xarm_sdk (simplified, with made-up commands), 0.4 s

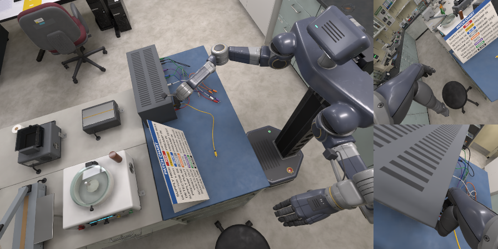R 643 -266 940, 22 20 -96, 1 -98 -20, 1, tips 19 35 106, 20 57 108, 7 45 63, -10 43 56, -22 42 51. L 377 432 1260, 0 0 -100, -100 0 0, 96, tips 15 12 123, 21 -106 124, 4 -106 125, -13 -107 122, -28 -104 102. Base. Camera 639 438 1994, -2 -47 -88, -96 26 -12
right.set_servo_cartesian([643.3, -266.1, 939.8, -167.9, -12.3, -2.0])
right.set_gripper_position(7)
right.move_thumb(19.2, 35.0, 105.6)
right.move_index(20.0, 56.7, 108.1)
right.move_middle(6.6, 44.8, 62.5)
right.move_ring(-10.1, 43.1, 55.9)
right.move_little(-21.8, 41.6, 50.8)
left.set_servo_cartesian([376.9, 432.3, 1260.3, 179.9, -0.1, -90.0])
left.set_gripper_position(850)
left.move_thumb(15.0, 12.0, 123.1)
left.move_index(21.1, -105.7, 124.2)
left.move_middle(4.0, -106.2, 125.3)
left.move_ring(-12.5, -106.9, 121.5)
left.move_little(-28.1, -104.4, 102.2)
base.move(0.0, 0.0, 0.0)

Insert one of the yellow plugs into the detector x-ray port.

right.set_servo_cartesian([642.0, -266.3, 939.7, -168.0, -12.2, -2.1])
right.set_gripper_position(78)
right.move_thumb(18.0, 28.0, 106.9)
right.move_index(17.8, 63.5, 107.8)
right.move_middle(6.6, 44.4, 65.0)
right.move_ring(-10.2, 42.2, 57.3)
right.move_little(-21.6, 41.1, 52.7)
left.set_servo_cartesian([376.5, 432.3, 1260.4, 179.9, 0.0, -90.0])
base.move(-0.2, 0.0, 0.0)
